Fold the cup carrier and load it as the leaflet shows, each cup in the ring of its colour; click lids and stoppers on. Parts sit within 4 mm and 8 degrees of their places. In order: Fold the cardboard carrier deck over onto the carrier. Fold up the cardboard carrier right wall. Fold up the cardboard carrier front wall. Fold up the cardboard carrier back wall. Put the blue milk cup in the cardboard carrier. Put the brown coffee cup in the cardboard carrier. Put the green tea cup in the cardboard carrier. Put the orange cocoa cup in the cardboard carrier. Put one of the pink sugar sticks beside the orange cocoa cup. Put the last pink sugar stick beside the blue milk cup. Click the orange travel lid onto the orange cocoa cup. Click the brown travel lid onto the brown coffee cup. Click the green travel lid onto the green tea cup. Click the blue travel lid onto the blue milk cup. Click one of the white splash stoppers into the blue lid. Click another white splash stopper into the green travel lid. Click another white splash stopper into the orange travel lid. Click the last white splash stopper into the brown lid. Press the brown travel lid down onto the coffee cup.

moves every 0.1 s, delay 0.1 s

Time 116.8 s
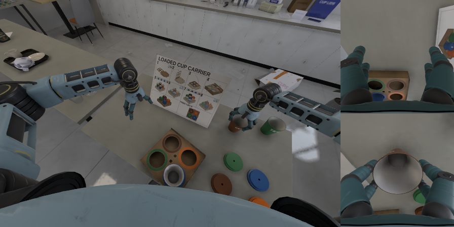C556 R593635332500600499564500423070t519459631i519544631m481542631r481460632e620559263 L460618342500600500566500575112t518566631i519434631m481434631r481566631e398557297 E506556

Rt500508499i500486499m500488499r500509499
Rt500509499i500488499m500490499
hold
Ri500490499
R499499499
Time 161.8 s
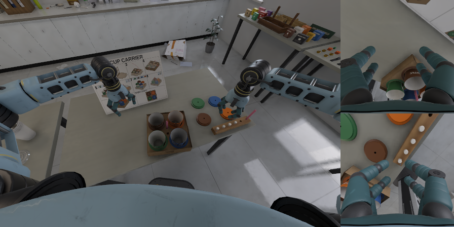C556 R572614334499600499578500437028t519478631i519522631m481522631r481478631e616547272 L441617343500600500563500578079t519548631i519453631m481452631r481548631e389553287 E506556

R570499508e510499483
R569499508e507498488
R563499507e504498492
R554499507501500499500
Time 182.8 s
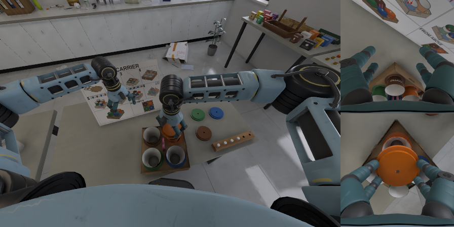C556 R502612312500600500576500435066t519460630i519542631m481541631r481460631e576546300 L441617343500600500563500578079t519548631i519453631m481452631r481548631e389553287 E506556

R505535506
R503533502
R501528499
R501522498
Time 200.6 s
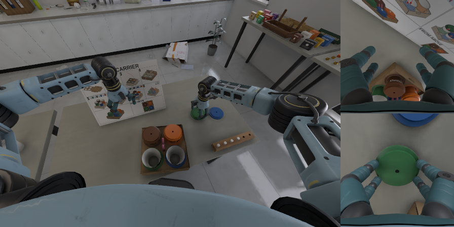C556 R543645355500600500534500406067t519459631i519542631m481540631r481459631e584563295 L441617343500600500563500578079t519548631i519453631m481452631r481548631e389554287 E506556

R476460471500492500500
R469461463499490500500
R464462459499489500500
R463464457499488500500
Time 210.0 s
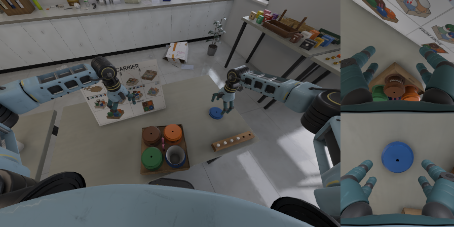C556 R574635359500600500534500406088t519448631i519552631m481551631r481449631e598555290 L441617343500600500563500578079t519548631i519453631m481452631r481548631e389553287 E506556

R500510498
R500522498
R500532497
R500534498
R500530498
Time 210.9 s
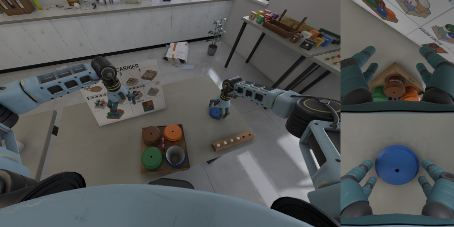C556 R574649358500600500534500406088t519448631i519552631m481551631r481449631e593562291 L441617343500600500563500578079t519548631i519453631m481452631r481548631e389553287 E506556

Rt500507500i500493500m500493500r500507500
Rt500513500i500487500m500487500r500513500
Rt500513500i500487500m500487500r500513500
Rt500507500i500487500m500487500r500513500
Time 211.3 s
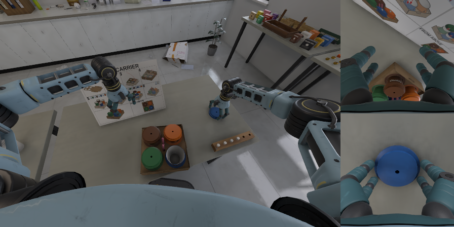C556 R574650359500600500534500406077t519454631i519547631m481546631r481454631e593563291 L441617343500600500563500578079t519548631i519453631m481452631r481548631e389553287 E506556

Rt500502500i500496500m500496500r500504500
Rt500505500i500491500m500491500r500508500
Rt500508500i500488500m500488500r500512500
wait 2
R500491498
R499481497
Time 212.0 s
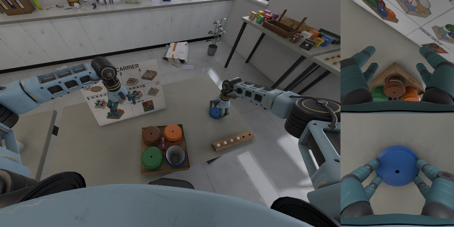C556 R574650359500600500534500406067t519459631i519541631m481541631r481460631e593563291 L441617343500600500563500578079t519548631i519453631m481452631r481548631e389553287 E506556

R494469492
R485463484500502500500
R473464471500503500500
R462467461500504500500
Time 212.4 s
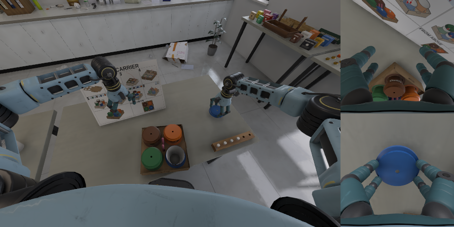C556 R571640356500600500533500406066t519459631i519541631m481541631r481460631e597558290 L441617343500600500563500578079t519548631i519453631m481452631r481548631e389553287 E506556

R455471454499505500500e515479490
R452474451499505501500e509481495
R451476450499505501500e505483497
R450477449499505501500e501487500
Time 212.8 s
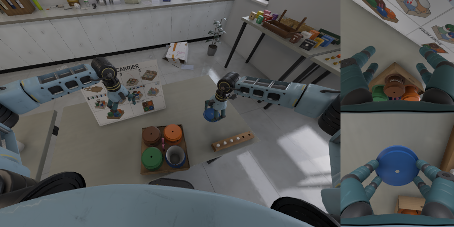C556 R557631342500600501528501404066t519459631i519541631m481541631r481460631e603550286 L441617343500600500563500578079t519548631i519453631m481452631r481548631e389553287 E506556

R450477448499505500500
R450477448499505500500
R451477449499505500500
R450477450499505501500
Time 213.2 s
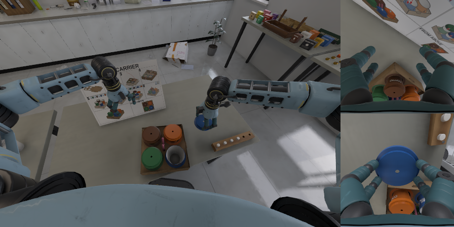C556 R540623325501600501522501402066t519459631i519541631m481541631r481460631e603546286 L441617343500600500563500578079t519548631i519453631m481452631r481548631e389553287 E506556

R451477450499505501500
R450478449499505501500
R450477449499505500500
R450478449499505500500
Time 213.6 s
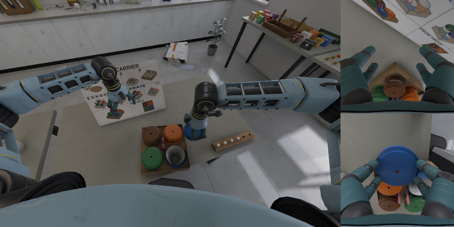C556 R524616309500600501516501401066t519459631i519541631m481541631r481460631e598543290 L441617343500600500563500578079t519548631i519453631m481452631r481548631e389554287 E506556

R451480449499505500500
R453484451499505501500e456492518
R461493458499504501500
R470501468499503501500
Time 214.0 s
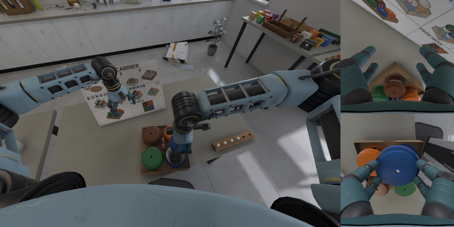C556 R508609293501600501511501401066t519459631i519541631m481541631r481460631e585541297 L441617343500600500563500578079t519548631i519453631m481452631r481548631e389553287 E506556

R482505480
hold
hold
hold
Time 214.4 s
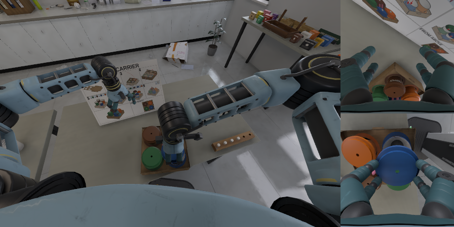C556 R502610286500600500509500400066t519459631i519541631m481541631r481460631e576540300 L441617343500600500563500578079t519548631i519453631m481452631r481548631e389553288 E506556

hold
hold
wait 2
R502500499
hold
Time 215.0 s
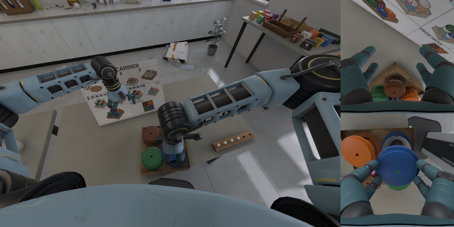C556 R502610286500600500509500400066t519459631i519541631m481541631r481460631e576540300 L441617343500600500563500578079t519548631i519453631m481452631r481548631e389553287 E506556

hold
hold
R508509500
R514520501
R514530501
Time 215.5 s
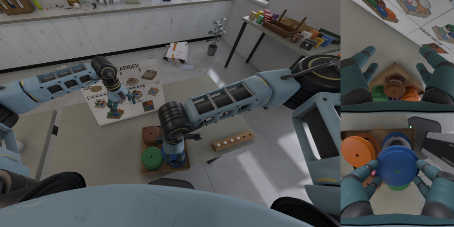C556 R503611287500600500509500400066t519459631i519541631m481541631r481460631e577541300 L441617343500600500563500578079t519548631i519453631m481452631r481548631e389553288 E506556

R509534500
R504532499
R501528498
R501523498
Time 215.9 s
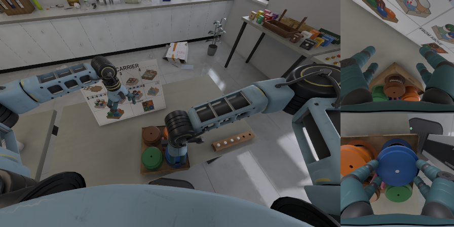C556 R506622287500600500509500400066t519459631i519541631m481541631r481460631e578546300 L441617343500600500563500578079t519548631i519453631m481452631r481548631e389553287 E506556

R501519498
R501515499
R501512499
hold
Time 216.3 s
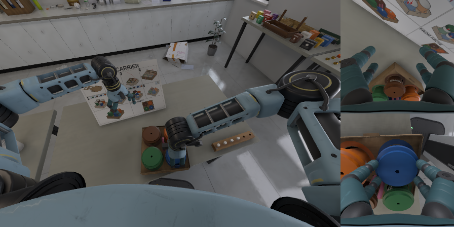C556 R506628287500600500509500400067t519459631i519541631m481541631r481460631e578549300 L441617344500600500563500578079t519548631i519453631m481452631r481548631e389553288 E506556

hold
hold
hold
hold
R501505499
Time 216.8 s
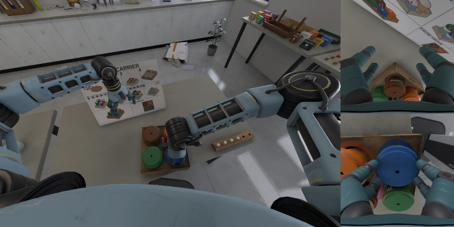C556 R506628288500600500509500400067t519459631i519541631m481541631r481460631e578549300 L441617344500600500563500578079t519548631i519453631m481452631r481548631e389554288 E506556

R501500499t500505500i500491500m500491500r500509500
R501499499t500502500i500497500m500497500r500503500
Rt500499500i500501500m500501500r500499500
Rt500497500i500503500m500503500r500497500
Rt500495500i500505500m500505500r500495500
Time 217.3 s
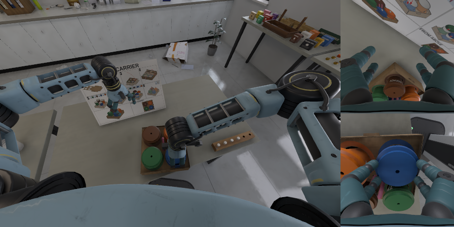C556 R506627287500600500509500400068t519458631i519542631m481542631r481459631e578549300 L441617344500600500563500578079t519548631i519453631m481452631r481548631e389553288 E506556

Rt500493500i500506500m500506500r500493500
Rt500495500r500493500
Rt500498500i500502500m500502500r500494500
R501498499r500498500
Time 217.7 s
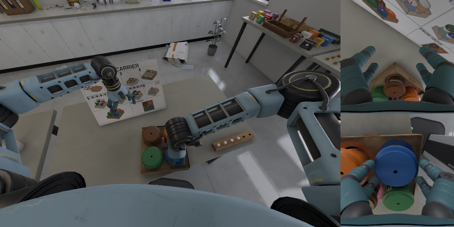C556 R506628287500600500509500400080t519452631i519548631m481547631r481453631e578549300 L441617343500600500563500578079t519548631i519453631m481452631r481548631e389553288 E506556

R501490499i500499500r500501500
R503480500
R511473502
R523471506t500507500i500494500m500494500r500506500
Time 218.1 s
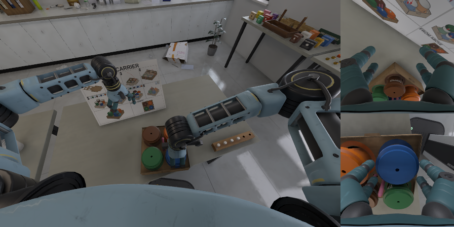C556 R506625287500600500509500400080t519452631i519548631m481548631r481451631e578548300 L441617343500600500563500578079t519548631i519453631m481452631r481548631e389553287 E506556

R541481510t500513500i500487500m500488500r500512500e544483482
R556492515t500513500m500488500r500512500
R566503517t500512500i500488500m500488500r500512500
R569509518t500512500i500488500m500488500r500512500
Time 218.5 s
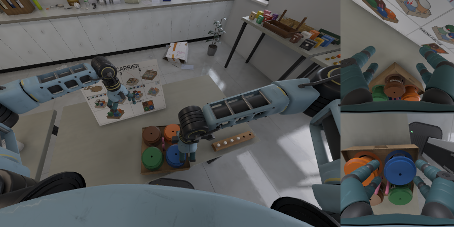C556 R517618290500600500509500400060t519463631i519538631m481539631r481461631e591543295 L441617343500600500563500578079t519548631i519453631m481452631r481548631e389553288 E506556

R569513517t500512500i500488500m500488500r500512500
R568516517t500505500i500490500m500489500r500511500
R566520517t500505500i500495500m500495500r500505500e541505453
R561523516t500501500i500499500m500499500r500501500e531505459
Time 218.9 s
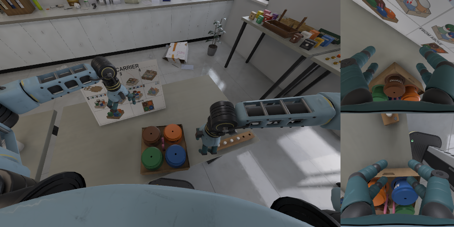C556 R539622297499600500509500400034t519476631i519526631m481526631r481474631e610544280 L441617343500600500563500578079t519548631i519453631m481452631r481548631e389553287 E506556

R547528512t500505499i500494499m500495499r500505499
R532529508t499500500i500499500m500499500r500501500
R517523503t500503500i500495499m500494499r500506499
Rt500499500i500501500m500500501r500501500
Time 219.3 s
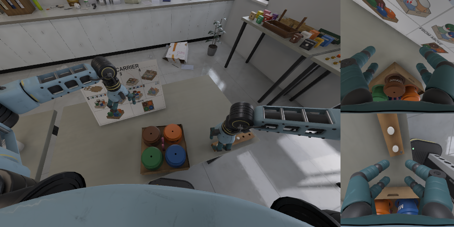C556 R556630302499600499509500400027t519479631i519521631m481522631r481478631e619546269 L441617344500600500563500578079t519548631i519453631m481452631r481548631e389554288 E506556

hold
Rt500499500m500502500
R500500499
Rr500499500
hold
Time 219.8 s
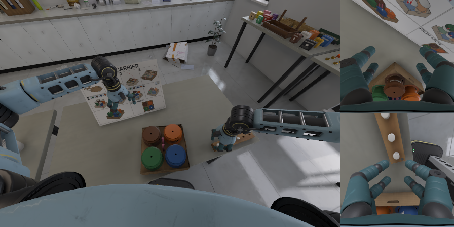C556 R558633302500600500509500400028t519478631i519522631m481522631r481479631e619547268 L441617344500600500563500578079t519548631i519453631m481452631r481548631e389554288 E506556

hold
hold
hold
R499499499
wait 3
R500512500
R500524500t500505500i500495500m500495500r500505500
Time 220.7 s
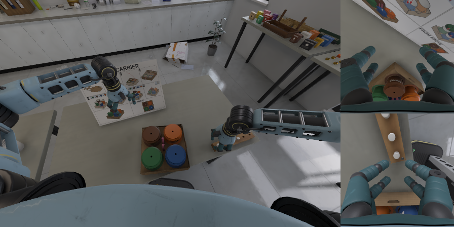C556 R557633302500600500509500400028t519478631i519522631m481522631r481478631e619547268 L441617343500600500563500578079t519548631i519453631m481452631r481548631e389554288 E506556

R500531500t500502500i500499500m500499500r500501500
R501529500t500504499i500493498m500492498r500507498
R500519499t500504500i500496500m500496500r500504500
hold
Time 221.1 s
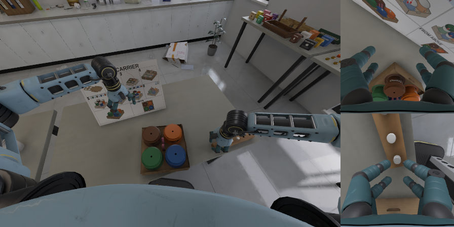C556 R557642302500600500509500400022t519481631i519519630m481519631r481481630e617551271 L441617343500600500563500578079t519548631i519453631m481452631r481548631e389554288 E506556

R500502499t500503501i500498501m500498501r500502501
Rt500504501i500497501m500497501r500503501
Rt500504500i500496500m500496500r500504500
Rt500502500i500499500m500498500r500502500
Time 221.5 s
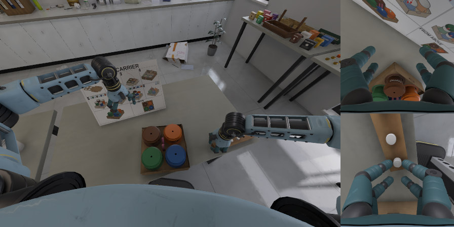C556 R557644303500600500509500400015t519485631i519515631m481515631r481485631e617552271 L441617344500600500563500578079t519548631i519453631m481452631r481548631e389554288 E506556

Rt500506498i500492497m500492497r500508497
Rt500510496i500485494m500487494r500513494
Rt500511495i500482492m500485493r500515493
hold
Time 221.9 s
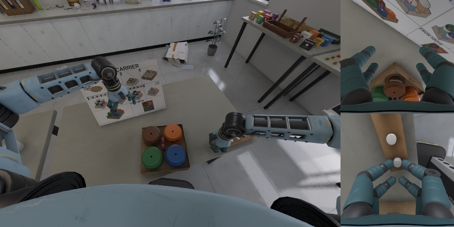C556 R557644303500600500509500400010t519487631i519514631m481508629r481492629e617552271 L441617344500600500563500578079t519548631i519453631m481452631r481548631e389554288 E506556

R500495498t500511495i500482492m500490495r500510495
R500486498t500508497i500488495m500495498r500505498
R497475498500502500500t500505498i500492497m500499500r500501500
R490467497500505500500t500505499e501486500
